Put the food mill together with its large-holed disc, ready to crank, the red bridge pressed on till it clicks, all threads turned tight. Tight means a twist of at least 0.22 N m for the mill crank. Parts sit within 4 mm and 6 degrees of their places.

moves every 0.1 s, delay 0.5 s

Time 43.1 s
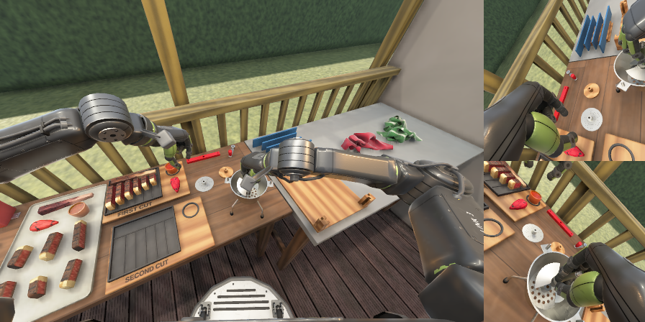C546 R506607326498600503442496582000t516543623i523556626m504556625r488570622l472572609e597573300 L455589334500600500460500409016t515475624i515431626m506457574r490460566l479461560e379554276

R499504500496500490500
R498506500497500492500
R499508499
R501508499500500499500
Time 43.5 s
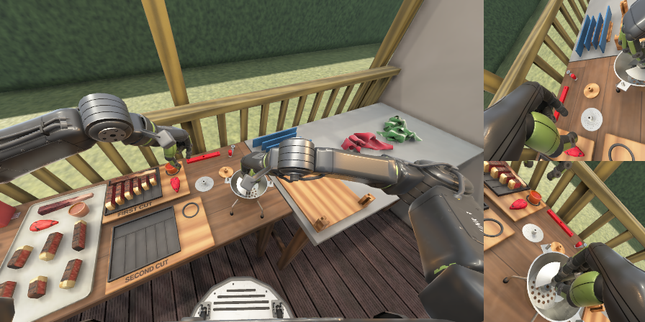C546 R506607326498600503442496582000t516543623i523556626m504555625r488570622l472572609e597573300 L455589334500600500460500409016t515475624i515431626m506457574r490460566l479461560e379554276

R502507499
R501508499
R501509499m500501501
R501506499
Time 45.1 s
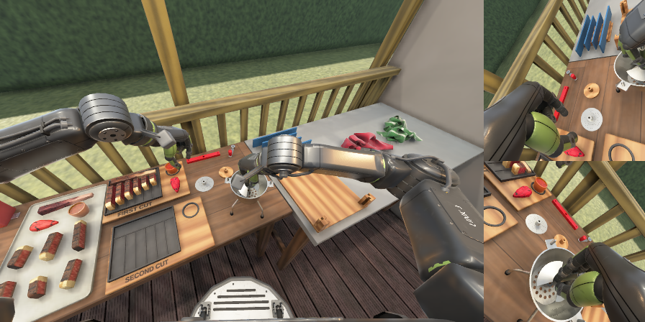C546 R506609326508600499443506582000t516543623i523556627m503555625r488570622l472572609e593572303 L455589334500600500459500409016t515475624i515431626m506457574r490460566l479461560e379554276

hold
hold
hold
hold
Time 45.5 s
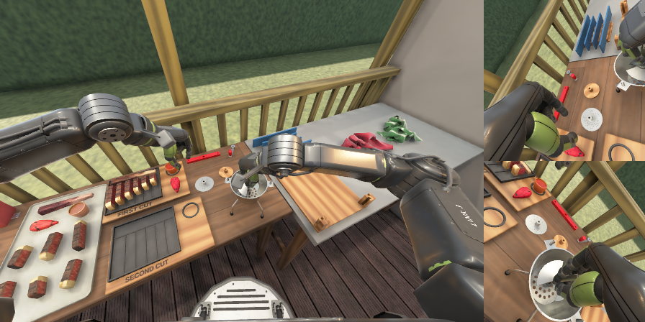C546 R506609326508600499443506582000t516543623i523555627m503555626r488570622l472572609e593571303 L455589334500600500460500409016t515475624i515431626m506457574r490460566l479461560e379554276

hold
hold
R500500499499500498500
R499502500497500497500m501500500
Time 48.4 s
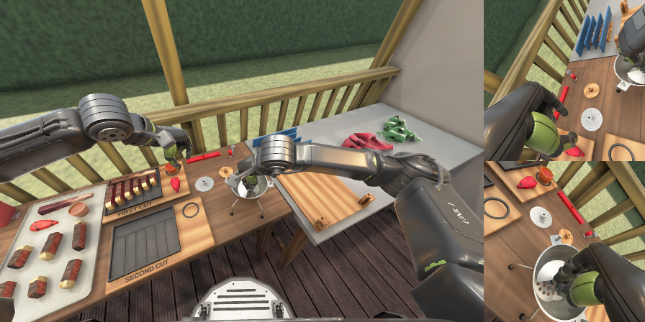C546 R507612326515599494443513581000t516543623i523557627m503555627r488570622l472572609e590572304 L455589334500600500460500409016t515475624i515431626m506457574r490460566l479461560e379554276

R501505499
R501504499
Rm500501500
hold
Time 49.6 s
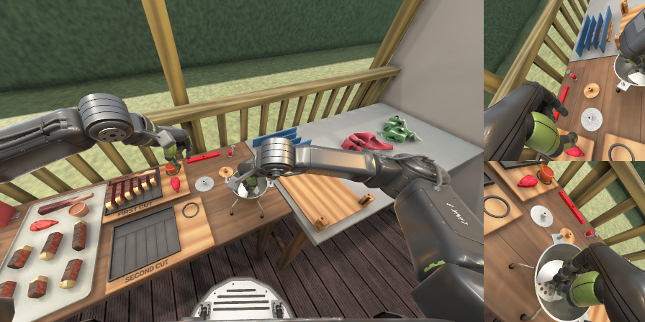C546 R507614326515599494443513581000t516543623i524555627m503555626r488570622l472572609e590573304 L455589334500600500460500409016t515475624i515431626m506457574r490460566l479461560e379554276

hold
Rt501493500i500504501m502494497
Ri499504501
Rt501492501
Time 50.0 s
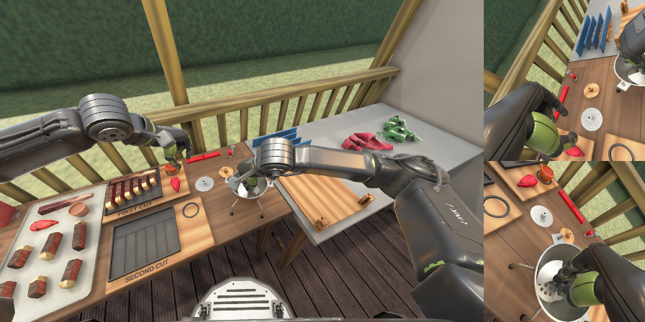C546 R507614326514599494443513581000t516543623i523555627m503555626r488570622l472572609e590573304 L455589334500600500460500409016t515475624i515431626m506457574r490460566l479461560e379554276

Rt499489501i499504501m500496498
Rt499489501i499504501
Rt498489500
Ri498504500
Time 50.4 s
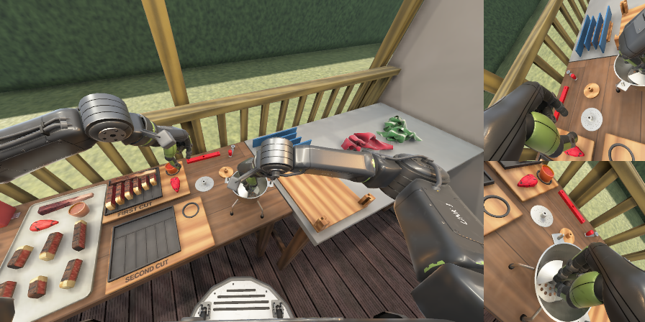C546 R507615327515599494443513581000t516540623i523556627m504553626r488570622l472572609e590573304 L455589334500600500460500409016t515475624i515431626m506457574r490460566l479461560e379554276

hold
Ri499504500
Rm501498499
Ri500504500
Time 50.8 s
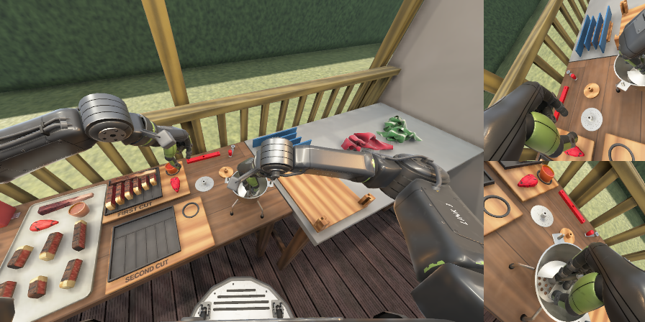C546 R507615326514599494443513581013t516527624i523559628m504551625r488570622l472572609e590573304 L455589334500600500460500409016t515475624i515431626m506457574r490460566l479461560e379554276

Ri501504500
Rm500498499
Ri501504500
Ri500504500
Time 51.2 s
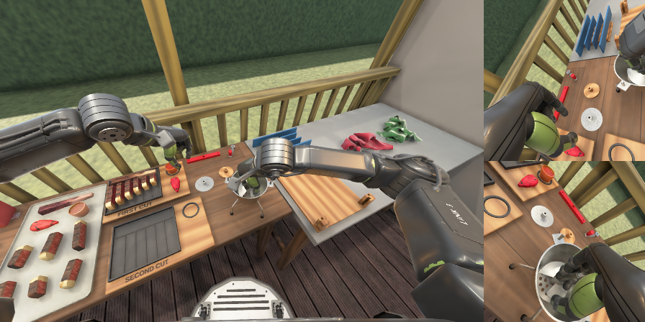C546 R507615326514599494443513581019t515522624i522561628m504551625r488570622l472572609e590573304 L455589334500600500460500409016t515475624i515431626m506457574r490460566l479461560e379554276

Ri500505500
Ri499508501
Ri499507500m501501499
Ri500508501m501493496
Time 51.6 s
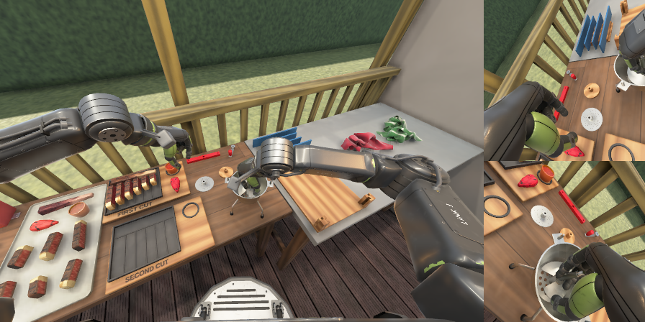C546 R507615326514599494443513581020t515522624i523564627m504551624r488570622l472572609e590573304 L455589334500600500460500409016t515475624i515431626m506457574r490460566l479461560e379554276

Ri501508500m501493495
Ri502508500m500493495
Ri502507500m500493495
Ri501508500m500494496
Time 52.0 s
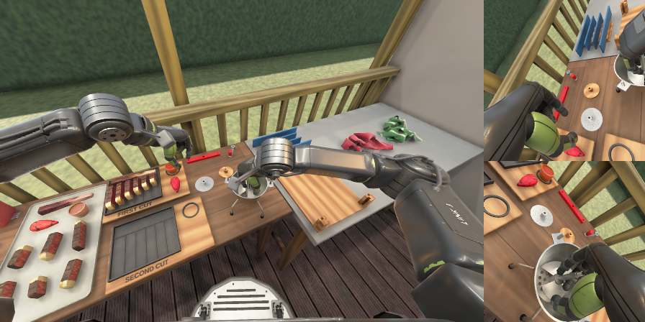C546 R507615327514599494443513581023t515522624i523571628m504549624r488570622l472572609e590573304 L455589334500600500460500409016t515475624i515431626m506457574r490460566l479461560e379554276

Rm500496497
Rm500497497
Rm500497497
Rm501497497
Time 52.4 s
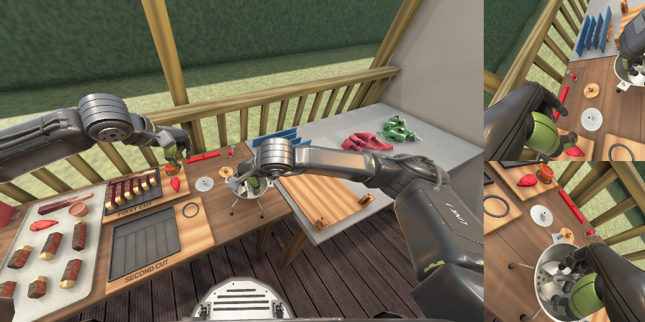C546 R507615327515599494443513581025t515522624i524581628m505543619r488570622l472572609e590573304 L455589334500600500460500409016t515475624i515431626m506457574r490460566l479461560e379554276

Rm501497497
Rm501497497
hold
hold
R502499500 L501500507500498500500
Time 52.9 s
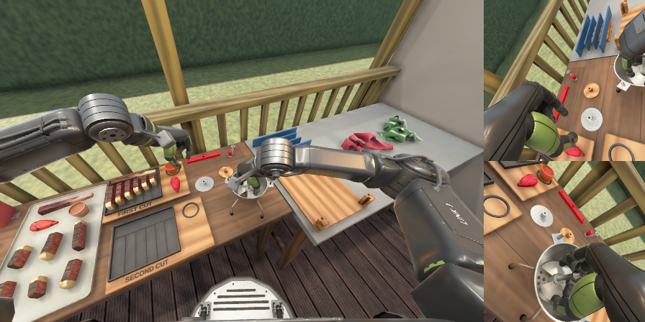C546 R507615326515599494443513581026t515522624i525588628m505537614r488570622l472572609e590573304 L455589334500600500460500409016t515475624i515431626m506457574r490460566l479461560e379554276

R504498500 L500503517500494500500
R504497501 L500511528500489500500
R503494501 L500520538500486500500
R502486500i499503499e499497501 L500529542500483500500
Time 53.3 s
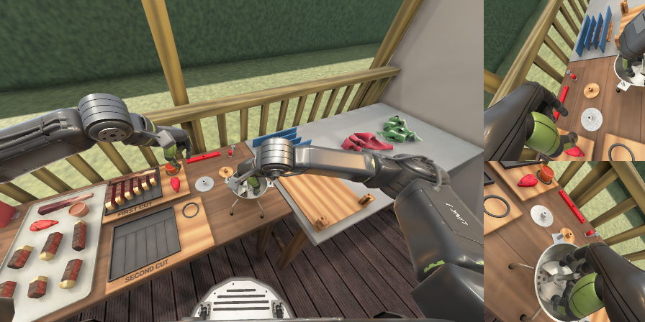C546 R507615326514599494443513581024t515522624i525588628m506533610r488570622l472572609e590573304 L455589334500600500460500409016t515475624i515431626m506457574r490460566l479461560e379554276

R501477499i498504499 L500534541501482500500
R500469498i497504499 L500537540501481500500e521514521
R500462499i498504499 L499539539501481500500e525515522
R504465499i498503499 L499540539501481501500e527517521
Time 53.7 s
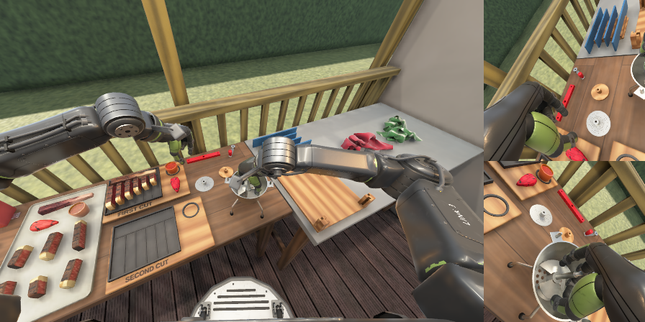C546 R508614327514599494443513581024t515522624i525588628m506533610r488570622l472572609e591573304 L455593343500600500470500405016t515475624i515431626m506457574r490460566l479461560e381555280

R509474498500500501500 L499540539501481500500
R521480498501500502500 L500537540501481500500
R534480497502500503500 L500534539501482500500
R544481496502500504500 L500526533501486501500
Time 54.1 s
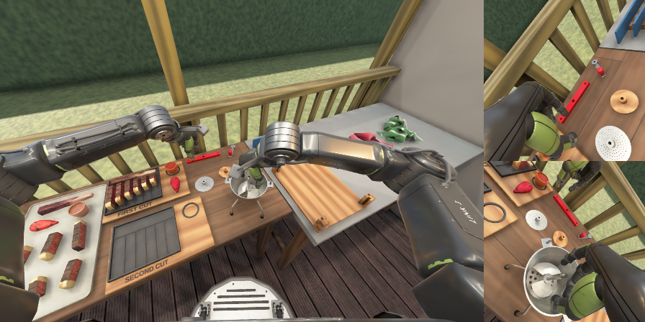C546 R508603327514599494443513581026t515522624i522592627m506533610r488570622l472572609e590569305 L454608361501600499497499400016t515475624i515431626m506457574r490460566l479461560e390560290

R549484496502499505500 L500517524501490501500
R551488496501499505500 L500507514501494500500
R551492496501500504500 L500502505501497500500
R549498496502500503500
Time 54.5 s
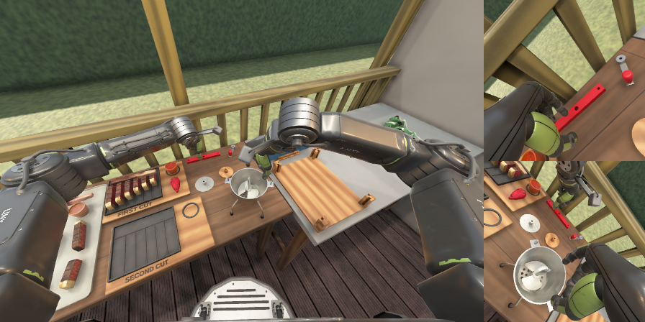C546 R514593327513599495443511581027t515522624i521594626m506533610r488570622l472572609e594563303 L453625378501600499524499403016t515475624i515431626m506457574r490460566l479461560e403568299

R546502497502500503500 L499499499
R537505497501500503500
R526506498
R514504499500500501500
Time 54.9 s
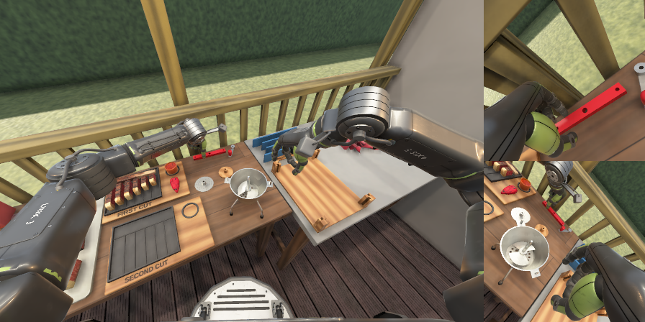C546 R531587325506600497442506581027t515522624i521594626m506533610r488570622l472572609e613562288 L453632387500600499536499407016t515475624i515431626m506457574r490460566l479461560e414573304

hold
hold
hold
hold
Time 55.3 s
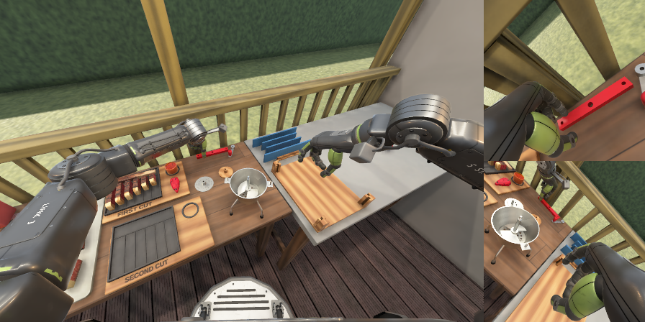C546 R552588325501600500442500581027t515522624i521594626m506533610r488570622l472572609e626561267 L453632388500600500537500407016t515475624i515431626m506457574r490460566l479461560e414573304

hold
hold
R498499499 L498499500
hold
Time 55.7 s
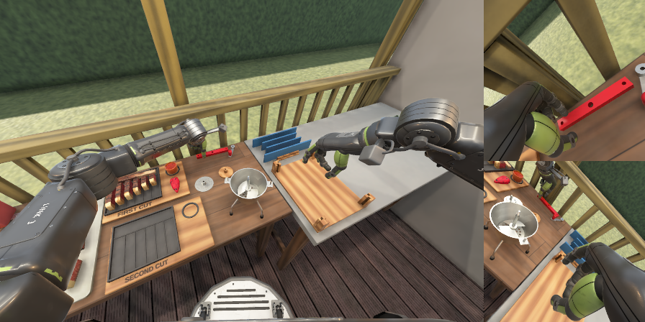C546 R554589325500600500442500581027t515522624i521594626m506533610r488570622l472572609e628561262 L453632388500600500537500407016t515475624i515431626m506457574r490460566l479461560e415573304

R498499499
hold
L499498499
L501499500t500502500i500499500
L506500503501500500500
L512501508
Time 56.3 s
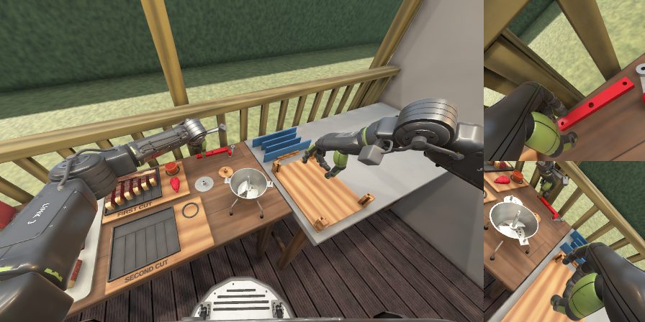C546 R554589325500600500442500581027t515522624i521594626m506533610r488570622l472572609e628561263 L452632388500600500537500407016t515475624i515431626m506457574r490460566l479461560e415573304

L517502512502500501500
L518502514503500501500e525499508
L515502512
L510500509
L505499504501500500500
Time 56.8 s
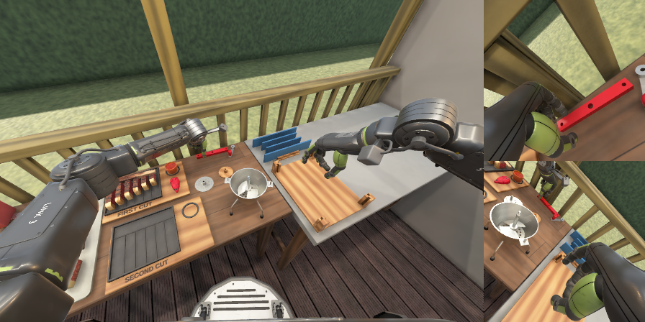C546 R554589325500600500442500581027t515522624i521594626m506533610r488570622l472572609e628561263 L453632388500600501537501407018t515476624i516430626m506457574r490460566l479461560e416573305

hold
hold
hold
L499506500
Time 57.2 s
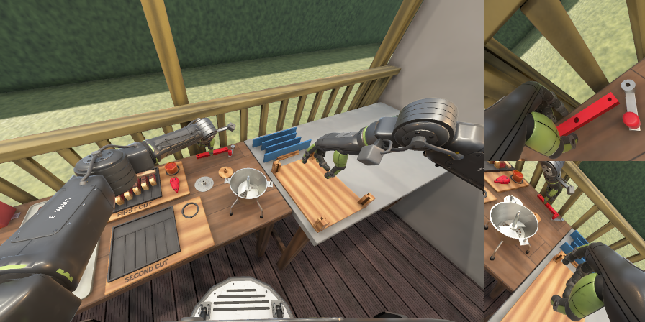C546 R554589325500600500442500581027t515522624i521594626m506533610r488570622l472572609e628561263 L460633394499600503536503407018t515477624i516430626m506457574r490460566l479461560e425573308

L499513500
L499514499
L499510499
L499504499
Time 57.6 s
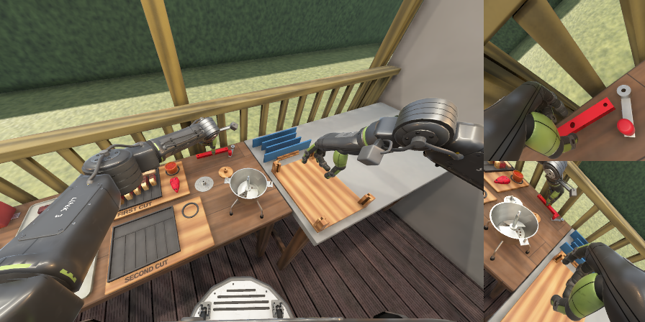C546 R554589325500600500442500581027t515522624i521594626m506533610r488570622l472572609e628561263 L462633396499600504536504407019t515477624i516430626m506457574r490460566l479461560e428573308

hold
hold
Lt500495500i500506499
L499500499
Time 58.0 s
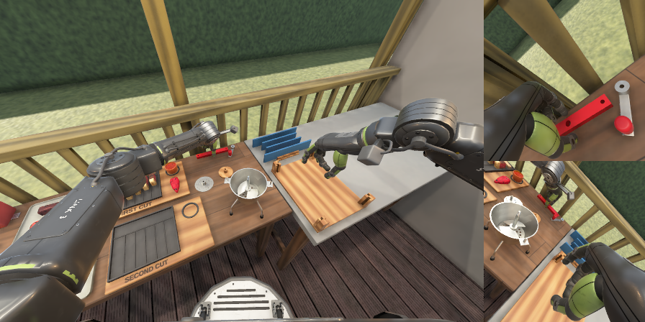C546 R554589325500600500442500581027t515522624i521594626m506533610r488570622l472572609e628561263 L462638396499600504536504407019t515477624i516430626m506457574r490460566l479461560e429576308

Li500505500
Lt500495500i500503500
Li500504500
Lt500495500i500504500
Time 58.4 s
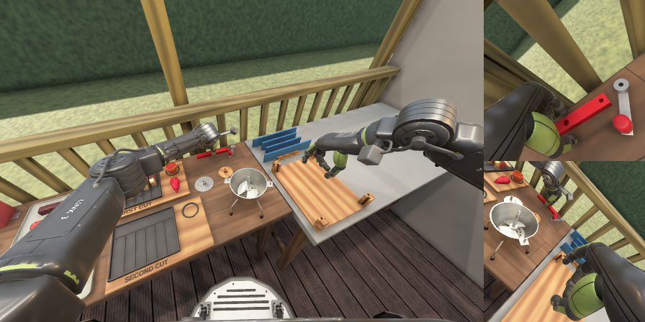C546 R554589325500600500442500581027t515522624i521594626m506533610r488570622l472572609e628561263 L462639396499600504536504407018t515477624i516430626m506457574r490460566l479461560e429576308

Lt500495500i500504500
Lt500496499i500502499
Lt501490497i501508497m500500498r500500498l500500498
L499499499t501484495i502514495m500500497r500500497l501500497
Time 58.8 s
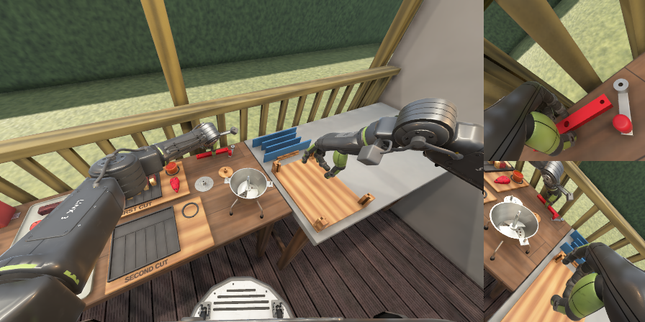C546 R554589325500600500442500581027t515522624i521594626m506533610r488570622l472572609e628561263 L462639396499600504536504407011t515472624i516436625m506457574r490460566l479461560e429576308

L499493499t502483494i503516494m500500497r500500497
L499487499t502483495m500500497r500500497l501499497
L499481499m500500497r500500497
L499480499m500500497r500500497l500500498
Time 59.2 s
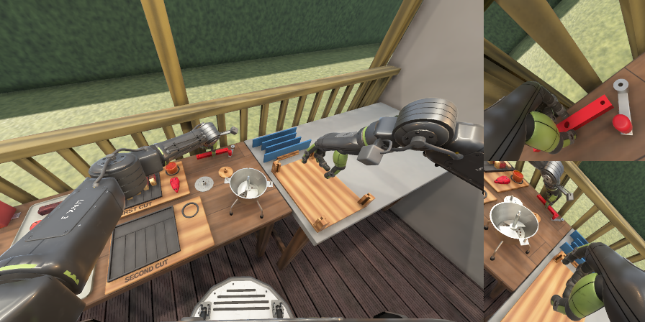C546 R554589325500600500442500581027t515522624i521594626m506533610r488570622l472572609e628561263 L462638396499600504536504407008t515471625i515438626m506457574r490460566l479461560e429576308

L499487499m500500497r500500497l500500498
L500495499500501500500
Lm500500497r500499497l500499498
hold
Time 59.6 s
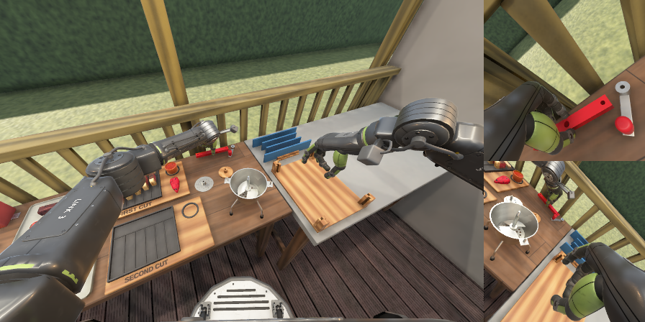C546 R554589325500600500442500581027t515522624i521594626m506533610r488570622l472572609e628561263 L462636395499600504536504407006t515469624i516439625m507456570r490460562l479460556e429575308

L499498499m500500497l500499498
L501491494m500499498r499499499l500499499
L505483487
L509474479e486486499
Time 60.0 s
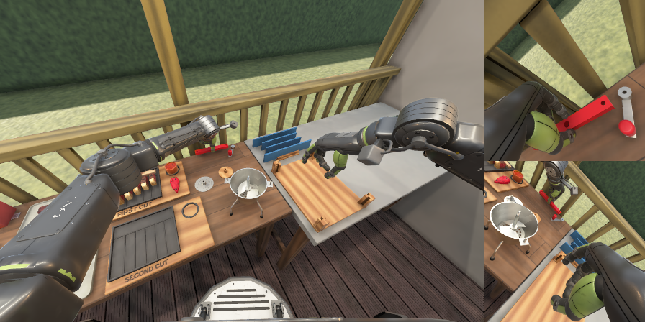C546 R554589325500600500442500581027t515522624i521594626m506533610r488570622l472572609e628561263 L462631396499600504536504407006t515469624i516439625m507456567r490460559l479460553e427573308

L512467473m500499499r500498499
L514464470500502500500
L516465469500504500500
L518467469499506500500
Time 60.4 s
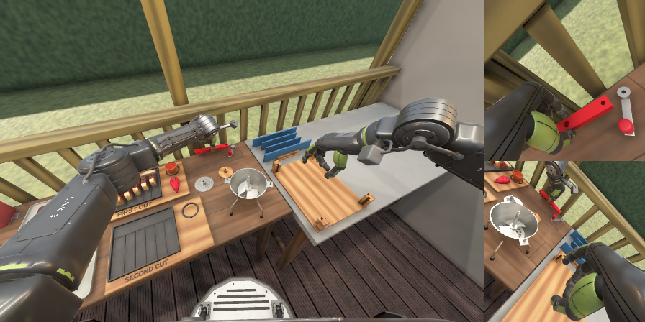C546 R554589324500600500442500581027t515522624i521594626m506533610r488570622l472572609e628561263 L462629394498600504536504407007t515469624i516439625m507456563r490459557l478459551e426572308

L519468468499507500500
L521468467499507500500e496483500
L521469467499508500500
L521470467499508501500
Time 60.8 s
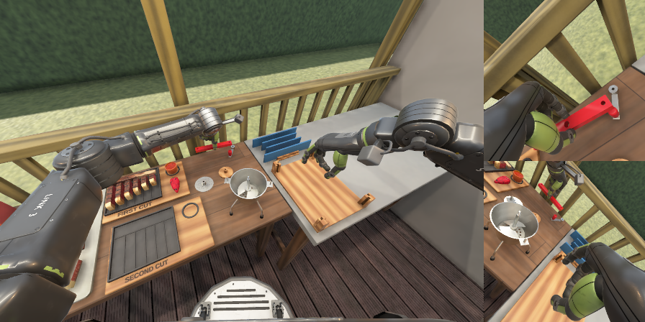C546 R554589325500600500442500581027t515522624i521594626m506533610r488570622l472572609e628561263 L468616383499600505534505406007t515469624i516439625m507455563r490457556l478459551e420567307

R499498499 L522471467500508500500
L523474465500508500500
L523479463499508500500
L524486461499508500500e509491503
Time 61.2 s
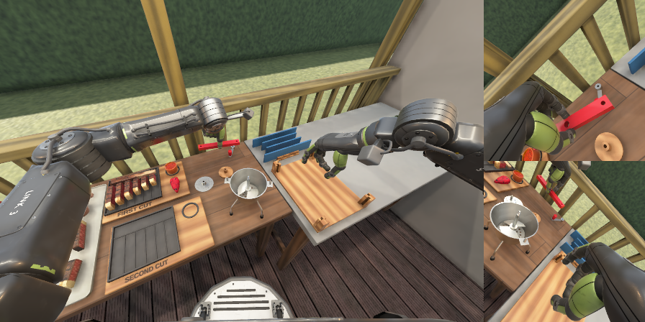C546 R554589325500600500442500581027t515522624i521594626m506533610r488570622l472572609e628561263 L477602370499600504524505403007t515469624i516439625m507455562r490457556l478459551e416560307

L525494459499509500500e513495504
L525501459500508500500e513497504
L524506461500508500500e516502505
Re501499499 L518511469499506500500e514507505
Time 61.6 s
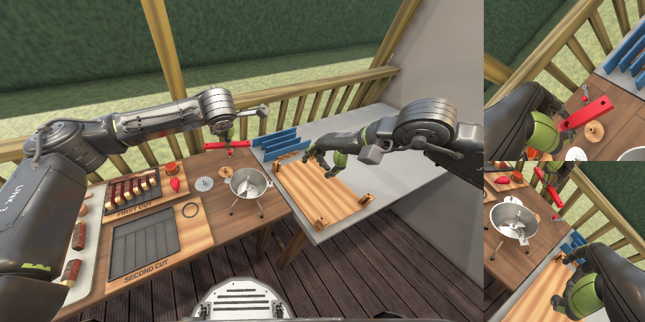C546 R554589325500600500442500581027t515522624i521594626m506533610r488570622l472572609e628561263 L487591355499600505513505401007t515469624i516439625m507455562r490457556l478459551e417555307

L513512478499504500500e510507503
L506517486499502500500e506509501
L503513494
L500508498
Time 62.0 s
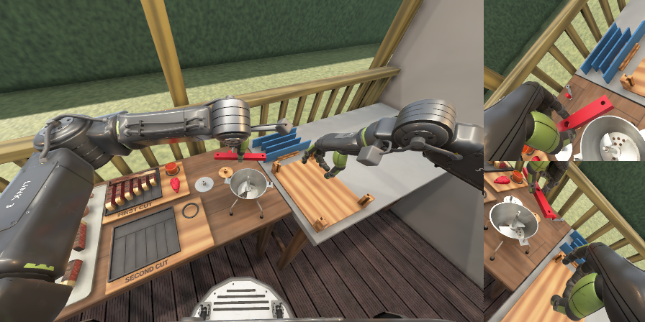C546 R554589325500600500442500581027t515522624i521594626m506533610r488570622l472572609e628560263 L498590339499600505500505400007t515469624i516439625m507455562r490457556l478459551e422552309

hold
L499499499
hold
L499500499
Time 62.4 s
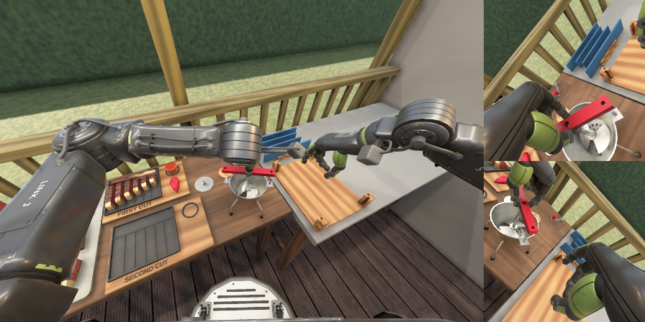C546 R554589325500600500442500581027t515522624i521594626m506533610r488570622l472572609e628560263 L504595330499600504495504400007t515469624i516439625m507455562r490457556l478459551e426555310

L499504499
L499509499
L500510499
L500509499t503483495
L499508499
L499507499
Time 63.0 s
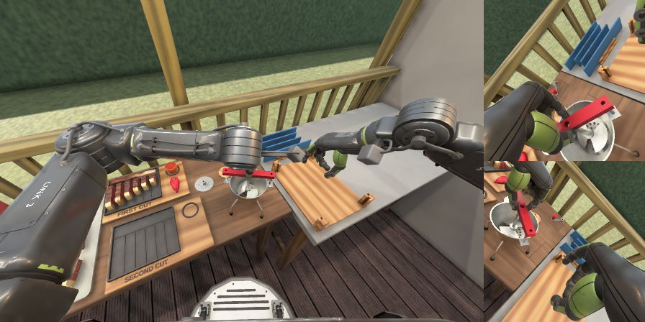C546 R554589325500600500442500581027t515522624i521594626m506533610r488570622l472572609e628561263 L504597330499600504495504400007t515469624i516439625m507455562r490457556l478459551e427557310

L499504499
L499501499
hold
hold
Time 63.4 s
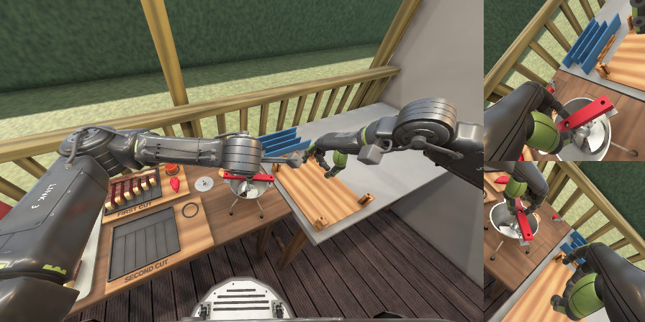C546 R554589325500600500442500581027t515522624i521594626m506533610r488570622l472572609e628561263 L504602330499600504495504400007t515469624i516439625m507455562r490457556l478459551e427559310

L499502499
L499504500500501500500
L499505500
L499505500
L499503499
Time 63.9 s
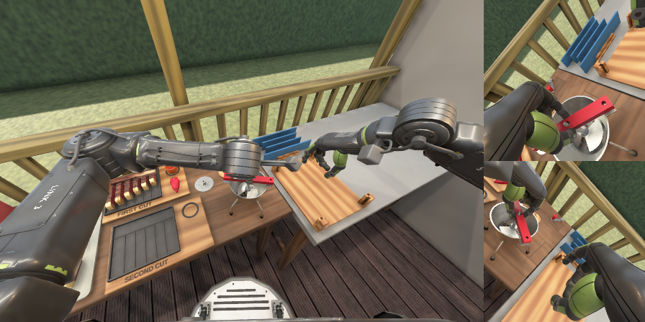C546 R554589325500600500442500581027t515522624i521594626m506533610r488570622l472572609e628561263 L504604330499600504495504400007t516469624i516439625m507455562r490457556l478459551e426561310

hold
hold
L500503499t503479493i503520493m500500501
L500507499t505466485i506532484m500501501r500500501
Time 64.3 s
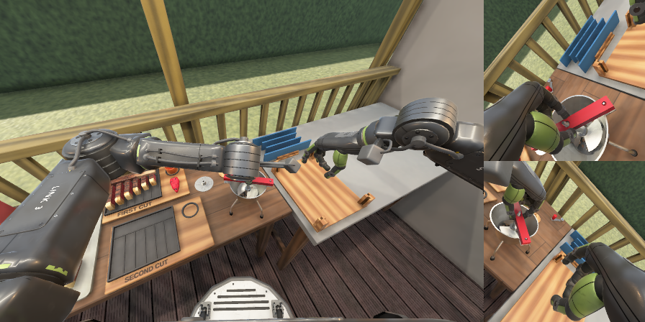C546 R554589325500600500442500581027t515522624i521594626m506533610r488570622l472572609e628561263 L504605330499600504494504400007t516469624i516439625m507455562r490457556l478459551e426562310

L499510499t506459479i507538478
L499512499t506459478i507538477
L499512499r500500499
Lt506460479i508539477m500499499
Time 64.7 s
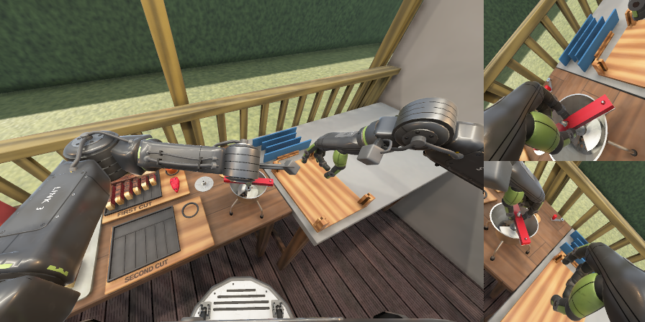C546 R554589325500600500442500581027t515522624i521594626m506533610r488570622l472572609e628561263 L504607330499600504494504400007t516469624i516439625m507455562r490457556l478459551e426562310

hold
hold
L498507500
L498504500
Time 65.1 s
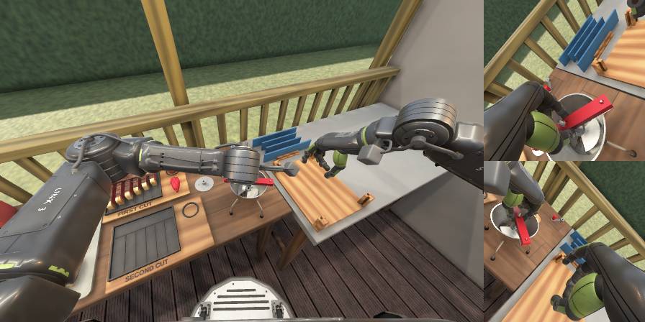C546 R554589325500600500442500581027t515522624i521594626m506533610r488570622l472572609e628561264 L504608331500600505494505400005t515468624i516440625m507456563r490457557l478459551e426564310

L498501500
L499498500
L499498500
hold
L499498499
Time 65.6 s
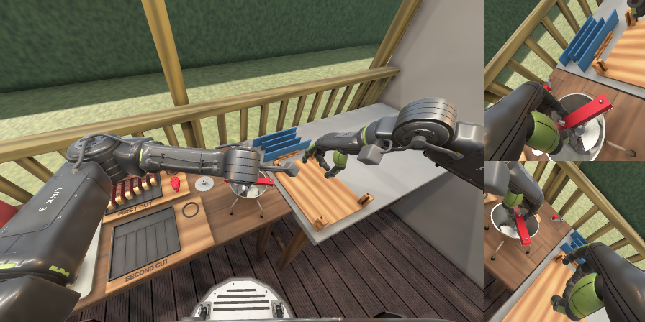C546 R554589325500600500442500581027t515522624i521594626m506533610r488570622l472572609e628561264 L504608331500600505494505400006t515467623i516439625m507455562r490457556l478459551e426564310

hold
Lt504468486i506531485
Lt501489497i502511497
Lt500501500i500499500
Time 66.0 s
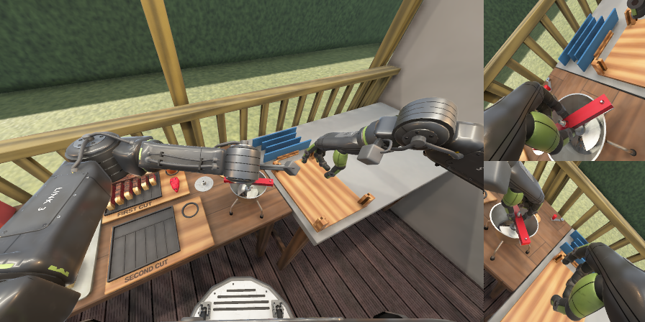C546 R554589325500600500442500581027t515522624i521594626m506533610r488570622l472572609e628561263 L504607330499600504494504400006t515468624i516439625m507455562r490457556l478459551e426563310

Lt500503500i500497500
Lt500504500i500495500
Lt500509500i499491500m500501505r500502503l500500503
Lt500507500i499493500m500501506r500502507l500501503
Lt500504500i499497500m500500506r500500505l501502506
Lm499500506r500500502
Lm499501505r500500502l500500503
Lm500501504l500500502
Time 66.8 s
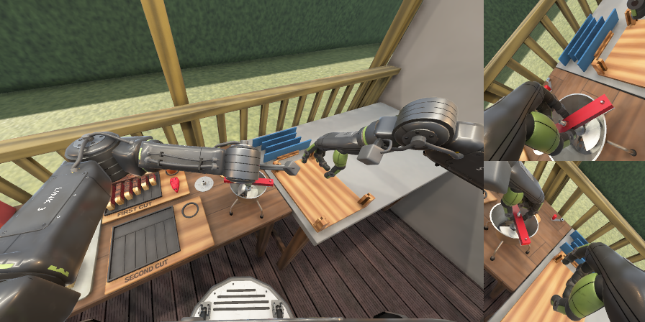C546 R554589325500600500442500581027t515522624i521594626m506533610r488570622l472572609e628561263 L504607330499600504494504400011t515471624i516436625m507455562r490457556l478459551e426563310

Lt500499500m500500502r500500502
L499497499r500500502
L499492499m500500501l500500501
L499485499e501488501
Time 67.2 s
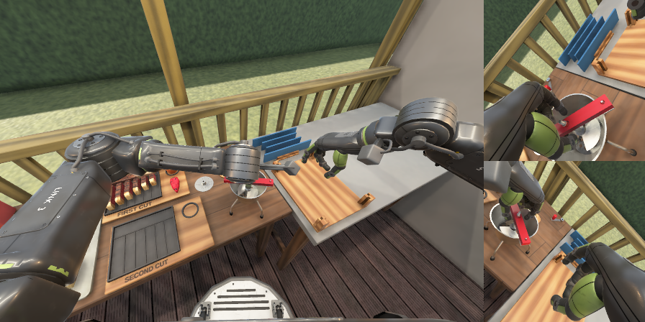C546 R554589325500600500442500581027t515522624i521594626m506533610r488570622l472572609e628561263 L504607330499600504494504400021t515478624i515429625m507456570r490458562l479461557e426563310

L499477499r500501501
L499472499
L499475499
L499482499
